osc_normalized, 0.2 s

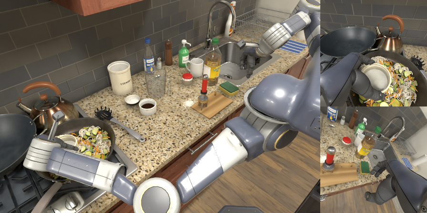R 360 -189 250, 5 -1 -100, 77 -64 4, 49, tips 15 14 124, 24 79 125, 6 79 125, -10 41 66, -22 39 59. L 574 568 185, 28 -52 -81, -88 -47 0, 83, tips 14 3 125, 23 -97 127, 6 -94 126, -10 -43 56, -22 -42 51. Base. Camera -38 622 759, 60 -48 -64, -66 -75 -4

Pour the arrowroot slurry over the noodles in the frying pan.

[0.000, 0.000, 0.000, 0.000, 0.000, 0.000, -0.02, 0.000, 0.000, 0.000, 0.000, 0.000, 0.000, 0.000, 0.000, 0.000, 0.000, 0.000, 0.000, 0.000, 0.000, 0.000, 0.004, -0.002, -0.022, 0.072, 0.037, 0.001, -0.43, 0.000, 0.000, 0.000, 0.000, 0.000, 0.000, 0.000, 0.000, 0.000, 0.000, 0.000, 0.000, 0.000, 0.000, 0.000, 0.000, 0.000, 0.000]
